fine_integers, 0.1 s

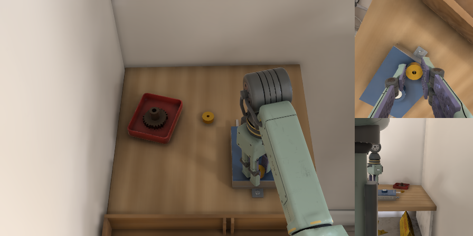R 599 -92 59, 0 0 -100, 82 58 0, 25. Camera 691 514 992, 7 -62 -78, -100 -3 -6
59949,-9243,5880,14429,27893,-20,2482

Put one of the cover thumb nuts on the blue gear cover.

59955,-9151,5680,14455,27882,-18,3502
